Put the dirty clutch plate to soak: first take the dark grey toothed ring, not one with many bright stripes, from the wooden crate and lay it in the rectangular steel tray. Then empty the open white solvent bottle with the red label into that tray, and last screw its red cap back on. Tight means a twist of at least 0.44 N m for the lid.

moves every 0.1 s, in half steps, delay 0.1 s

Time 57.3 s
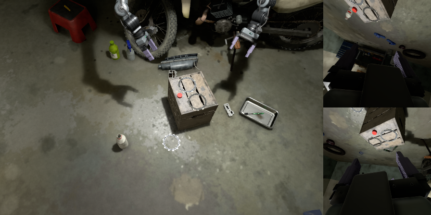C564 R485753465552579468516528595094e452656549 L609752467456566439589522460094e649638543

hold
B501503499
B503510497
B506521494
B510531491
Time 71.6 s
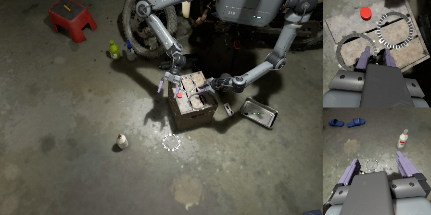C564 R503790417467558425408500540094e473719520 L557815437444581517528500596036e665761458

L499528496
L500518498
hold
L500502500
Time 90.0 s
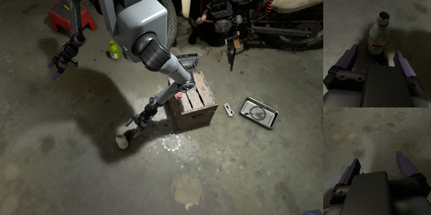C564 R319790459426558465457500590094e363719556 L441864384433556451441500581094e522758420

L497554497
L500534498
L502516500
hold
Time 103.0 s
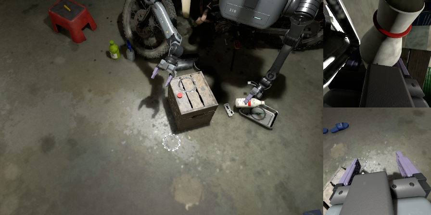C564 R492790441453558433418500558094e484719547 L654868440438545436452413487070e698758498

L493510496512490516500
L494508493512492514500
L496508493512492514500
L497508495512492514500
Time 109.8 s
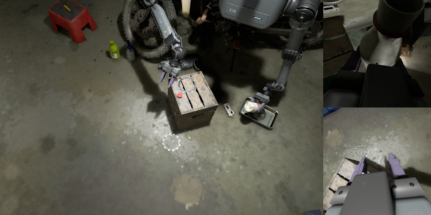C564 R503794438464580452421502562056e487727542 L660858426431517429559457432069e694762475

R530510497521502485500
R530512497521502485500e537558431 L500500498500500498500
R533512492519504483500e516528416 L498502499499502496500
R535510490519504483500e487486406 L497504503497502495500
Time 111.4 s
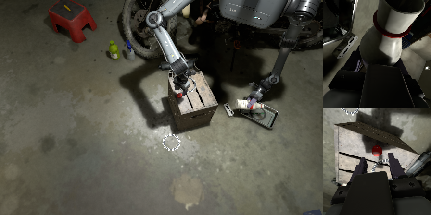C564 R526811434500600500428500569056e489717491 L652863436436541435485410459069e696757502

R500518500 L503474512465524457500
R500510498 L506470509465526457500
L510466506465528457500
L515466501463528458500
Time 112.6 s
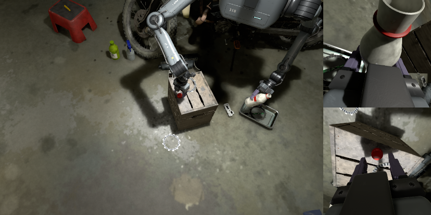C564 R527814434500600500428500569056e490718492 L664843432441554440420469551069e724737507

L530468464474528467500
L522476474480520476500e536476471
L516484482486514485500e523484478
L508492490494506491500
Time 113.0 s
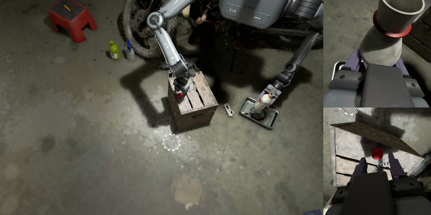C564 R527814434500600500428500569056e490718492 L670837426443557441427497568069e732732502

hold
L499500502500500500500
hold
hold
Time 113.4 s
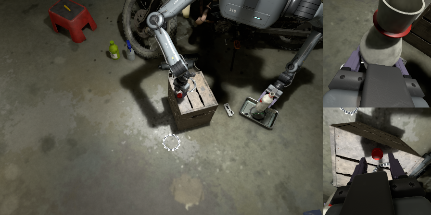C564 R526814434500600500428500569056e490718492 L670836425443557441428500569069e732731501

R500508500
R496518501
R494528501
R496534501500498498500 L500500500
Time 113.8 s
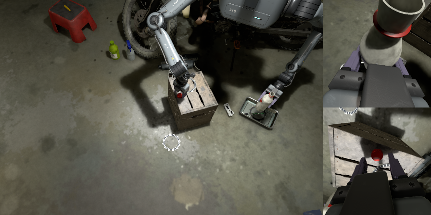C564 R526817434500600500428500569056e490720492 L671836425443557441428500569069e732731501

R498530500
R500522500500500500500
R500512500
R500504500
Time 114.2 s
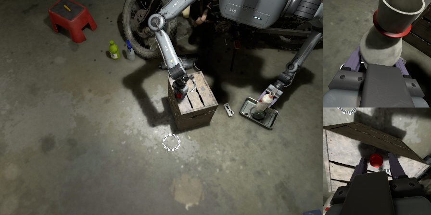C564 R526822434500600500428500569056e492722492 L671836425443557441428500569069e732731501

hold
hold
R500500500500500500460
R500500500500500500460
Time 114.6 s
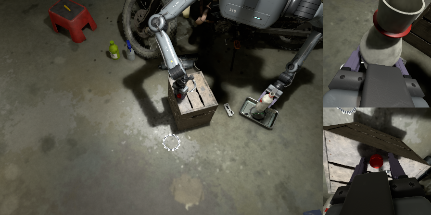C564 R526822434500600500428500569056e492722492 L671836425443557441428500569069e732731501

R500500500500500500460
hold
hold
R500500500500500500460
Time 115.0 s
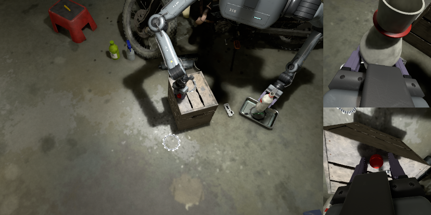C564 R526822434500600500428500569042e491722492 L671836425443557441428500569069e732731501

R500500500500500500465
hold
R500498500
R500488500
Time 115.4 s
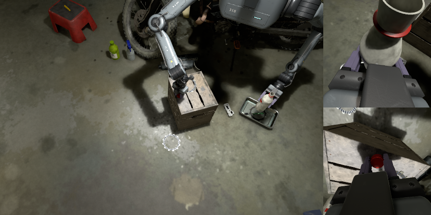C564 R526822434500600500428500569033e491722492 L671836425443557441428500569069e732731501

R498480499
R498478499
R498480500
R500488500
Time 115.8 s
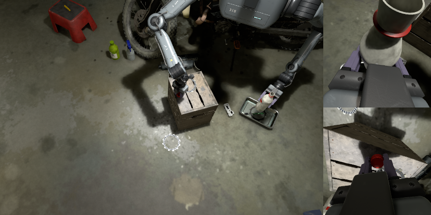C564 R525818434500600500428500569033e490720492 L671836425443557441428500569069e732731501

hold
hold
hold
R500498500
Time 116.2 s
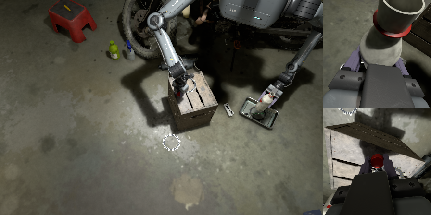C564 R525817434500600500428500569033e490720492 L671836425443557441428500569069e732731501

R500492500e501488496 L500492500e501492498
R500482500e501476496 L500480500e501480498
R500470498e501468498 L500470500e500470500
R500460500e500462498 L500460500e500462502
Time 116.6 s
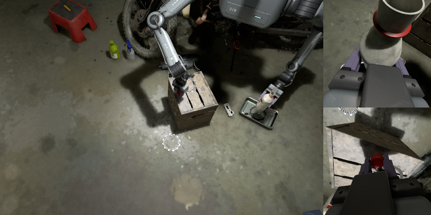C564 R525813434500600500428500569033e490716492 L671832425443557441428500569069e732727501

R500450500e498458499 L500450500e505454503
R500452500e500460500 L500452500e504454501
R500458500e502460500 L500458500e500458500
R500458500e501458498 L500458500e500458500
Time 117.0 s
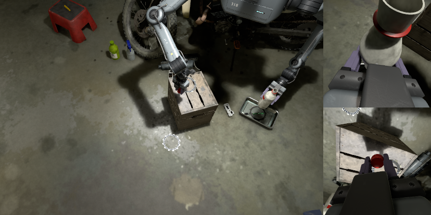C564 R525804434500600500428500569033e490706492 L671823425443557441428500569069e733717502

R500460500e501460498 L500460500e500460500
R500462500e500460500 L500460498e500462500
R500464502e502462500 L500462500e498462500
R500458500e500458500 L500458500e500458500
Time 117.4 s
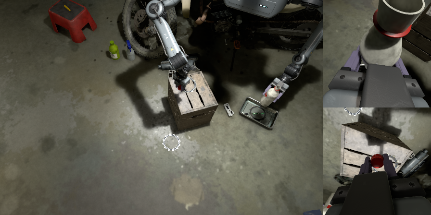C564 R525795434500600500428500569033e490697492 L671814425443557441428500569069e733708502

R500456500e500458498 L500458500e500458500
R500460500e501460498 L500462500e500462500
R500464500e502462500 L500464500e500462500
R500462500e502462500 L500460500e500460500
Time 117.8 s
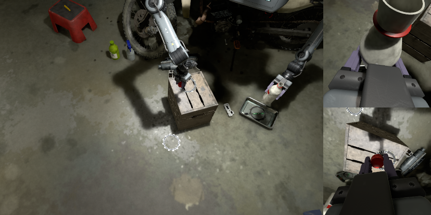C564 R525786434500600500428500569033e490688492 L671805425443557441428500569069e733700502

R500460500e502460500 L500460500e500460500
R500460500e502460500 L500460500e500460500
R500460500e501460498 L500458500e500460500
R500464500e501462498 L500462500e498462500
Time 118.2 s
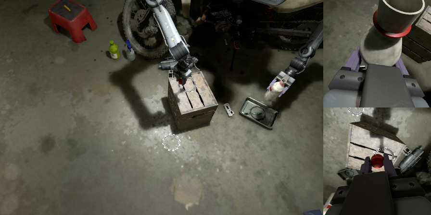C564 R525776434500600500428500569033e490679492 L671795425443557441428500569069e733691502

R500472500e503466497 L500474500e493470498
R500484502e504478499 L500486500e495482497
R500496500
hold
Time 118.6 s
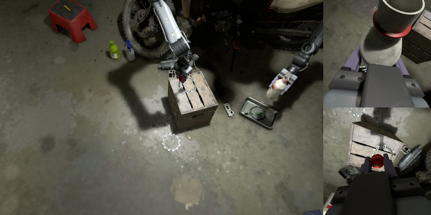C564 R525772434500600500428500569033e490674492 L671792425443557441428500569069e732686501

hold
hold
hold
R500494500 L485498499500502500500
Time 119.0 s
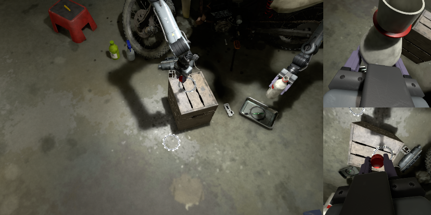C564 R525772434500600500428500569033e490675492 L671791425443557441428500569069e732686501

R500490500 L471498501
R498484500 L449500500500504500500
R498480500500502502500 L426500500500508500500
R498476500 L407502498500508500500
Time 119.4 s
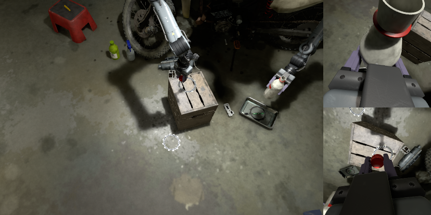C564 R525769434500600500428500569033e489673492 L660792425441557443431500572069e729690500

R500476498 L397502498500508500500
R498482500 L393502499500510500500
R498490500 L391504502500510500500
R500496500 L393506501500510500500
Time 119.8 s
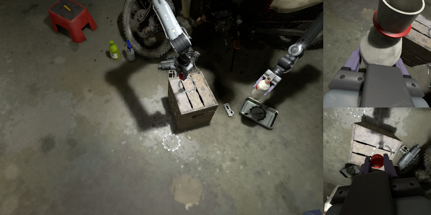C564 R525766434499600500428500570033e488672492 L637792424437557447436500577069e720699498

L393506499500510500500
L393504499500510500500
L393504501500510500500
L391506502502510500500
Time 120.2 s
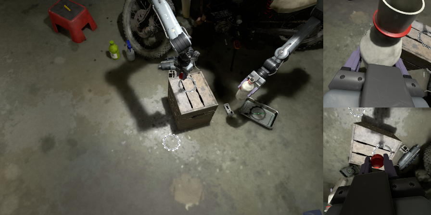C564 R525765434499600500428500570033e489672492 L616794424434557451441500581069e708709495

L393506499502510500500
L393504499500510500500
L395506499500510500500
L393506501500510500500
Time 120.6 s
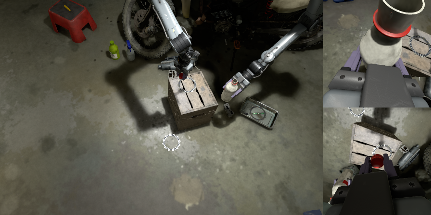C564 R525765434499600500428500570033e489672492 L589795423430557457448500585069e693716489

L393504501500510500500
L393504499500510500500
L397506498500510500500
L407510500500508500500
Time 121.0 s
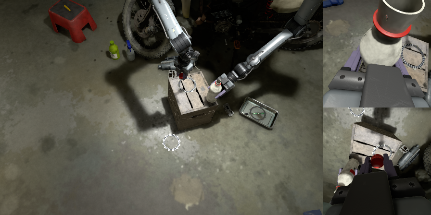C564 R525765434499600500428500570033e489672492 L566797423427557463455500589069e675721482

R502498500 L422516501502506500500
R508500498 L445522501502506500500
R515500494 L465526500
R530502489 L486526501
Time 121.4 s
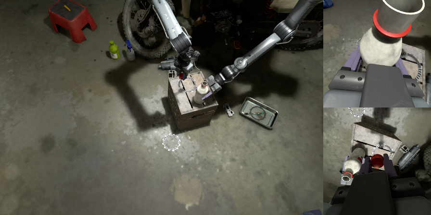C564 R526765434499600500428500570033e489672491 L553800423426557466458500591069e662721476

R542502486 L498522500
R552502483 L504514499
R557502480 L502508500
R558502478
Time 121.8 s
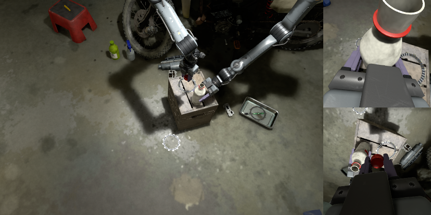C564 R537766430500600500428500570033e495675485 L552805423426557466458500591069e659721475

R556502478
R555502480e534506461
R555504480
R545504483
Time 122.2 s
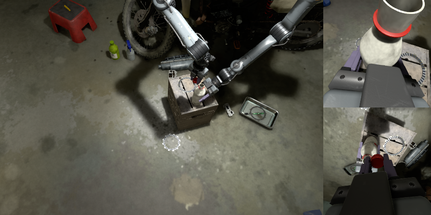C564 R549766426499600500428500570033e502677477 L552805423426557466458500591069e659721475

R535506490
R519506493
R507506496
hold
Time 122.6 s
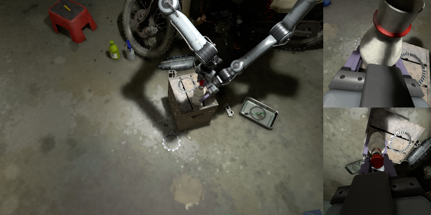C564 R554768424499600500428500570033e506678474 L552805423426557466458500591069e659721475

hold
R500500500
hold
hold
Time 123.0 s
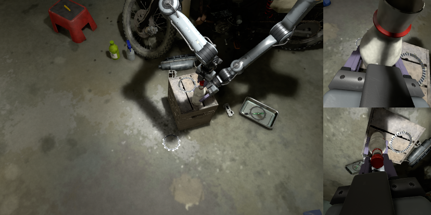C564 R555768424499600500428500570033e506678474 L552805423426557466458500591069e659721475

R500504502
R500510502
R502512500
R502510500
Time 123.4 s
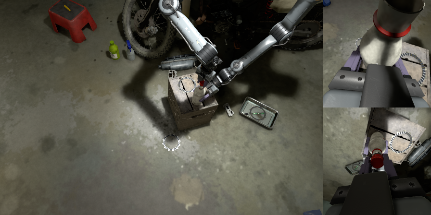C564 R555770424500600500428500570033e507679474 L552805423426557466458500591069e659721475

R500510500
R500512500
R500512502
R500512502
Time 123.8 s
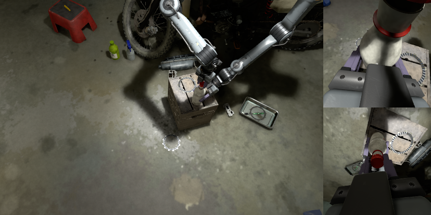C564 R555772424499600500428500569033e507680474 L552805423426557466458500591069e659721475

R500512500
R500510500
R502500501
R503500503
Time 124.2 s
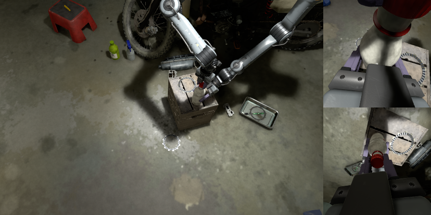C564 R555773424499600500428499570033e508681474 L552805423426557466458500591069e659721475

hold
hold
hold
hold
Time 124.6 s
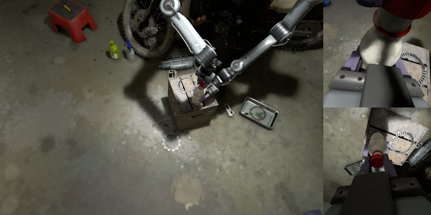C564 R555773424499600500428500570033e508681474 L552805423426558466458500591069e659721475

hold
R500504500
hold
hold
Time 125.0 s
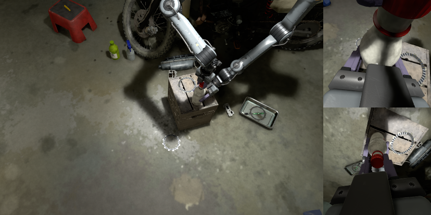C564 R555773424499600500428499570033e508681474 L552805423426558466458500591069e659721475

hold
R502506501
R500506502
R502504501
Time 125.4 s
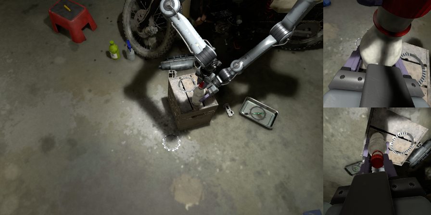C564 R555773424499600500428499570033e508681474 L552805423426557466458500591069e659721475

hold
hold
R501506498
R500506500
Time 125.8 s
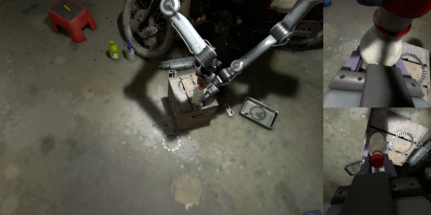C564 R555773424499600500428499570033e508681474 L552805423426557466458500591069e659721475

R499504502
hold
R501504506
R501506506
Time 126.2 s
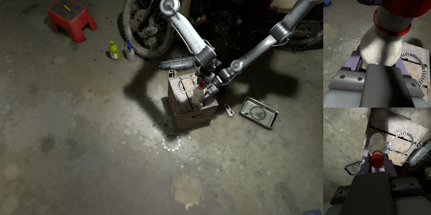C564 R554773424499600500428500570033e507681474 L552805423426557466458500591069e659721475

hold
R503506503
hold
hold
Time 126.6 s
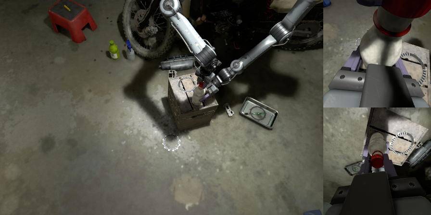C564 R555773424499600500428500570033e508681474 L552805423426557466458500591069e659721475

R502506501
R504504501
R504506499
R503506497
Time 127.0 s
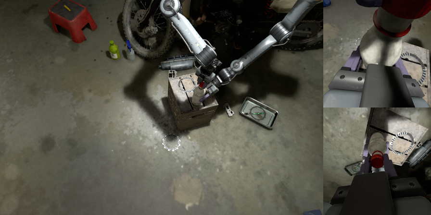C564 R555773424499600500428499570033e508681474 L552805423426557466458500591069e659721475

R501504498
R501504498
hold
R501506498
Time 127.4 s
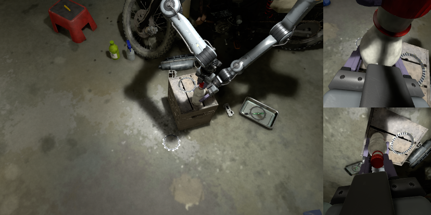C564 R555773424499600500428499570033e508681474 L552805423426558466458499591069e659721475

R501504498
R500504500
hold
R499504502
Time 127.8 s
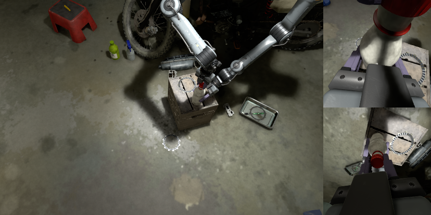C564 R554773423499600500428499570033e508681474 L552805423426557466458499591069e659721475

R499504504
hold
R501506504
R499506506
